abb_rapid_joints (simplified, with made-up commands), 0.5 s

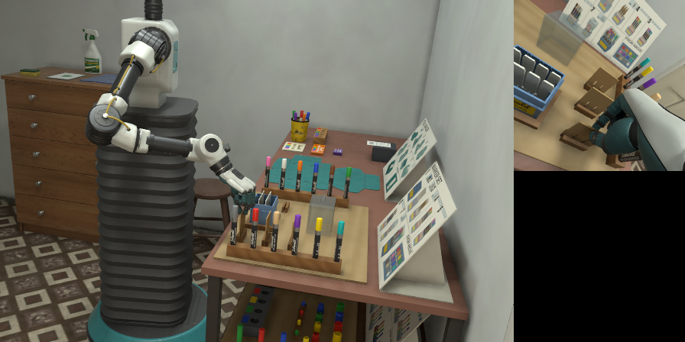R joints -27 51 113 16 -47 47, 364 -433 106, 5 -1 -100, 97 -25 5, 0, tips 15 38 125, 16 54 126, 6 43 74, -9 41 65, -22 39 59. Torso joints 455. Base. Camera 411 -1879 731, -1 95 -32, 100 3 7
MoveAbsJ [-26.9,50.7,113.5,16.2,-47.4,46.5], v10, fine, tool0;
g_MoveTo 0.0;
Set_thumb [14.9,38.1,124.8];
Set_index [16.4,53.8,126.2];
Set_middle [6.3,43.5,74.3];
Set_ring [-9.5,40.7,65.4];
Set_little [-21.5,39.3,59.2];
Set_torso [454.5];
Set_base [0.0,0.0,0.0];

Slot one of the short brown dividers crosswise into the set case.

MoveAbsJ [-29.8,57.8,116.5,16.9,-47.1,53.5], v60, fine, tool0;
Set_thumb [15.9,44.0,122.6];
Set_index [17.3,47.2,124.0];
Set_middle [6.4,43.6,69.6];
Set_ring [-10.1,40.7,62.0];
Set_little [-21.0,39.3,55.4];
